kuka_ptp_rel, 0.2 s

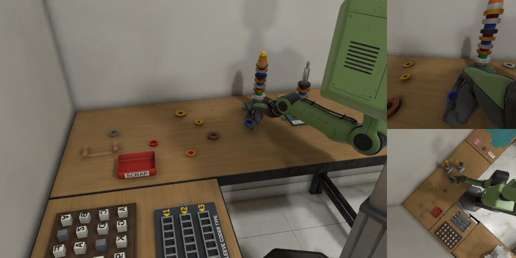R joints -7 -1 101 -45 47, 498 -129 18, 33 45 -83, 81 -59 0, 16, tips 18 25 107, 17 67 108, 6 45 63, -10 43 56. Torso joints 740. Base. Camera -193 675 704, 66 -50 -56, -62 -79 -2

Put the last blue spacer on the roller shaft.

PTP_REL {A1 -0.06, A2 0.03, A3 0.07, A4 0.01, A5 0.02}
GRIP(0.8)
SET_thumb({thumb_x -0.9, thumb_y -1.1, thumb_z 0.1})
